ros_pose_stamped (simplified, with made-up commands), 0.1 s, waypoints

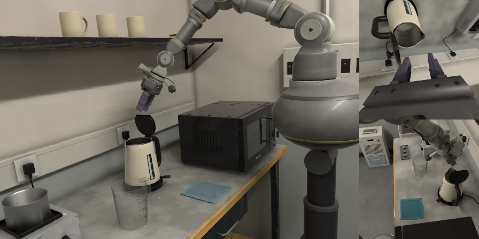R 658 217 360, 42 30 -86, -31 93 18, 44. Camera -202 1147 557, 57 -79 -20, -82 -57 -8
pose: {position: {x: 0.6577, y: 0.2172, z: 0.3600}, orientation: {x: -0.134, y: 0.954, z: 0.127, w: 0.236}}
gripper: {position: 0.0436}

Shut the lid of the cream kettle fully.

pose: {position: {x: 0.6496, y: 0.1968, z: 0.3659}, orientation: {x: -0.033, y: 0.946, z: 0.202, w: 0.251}}
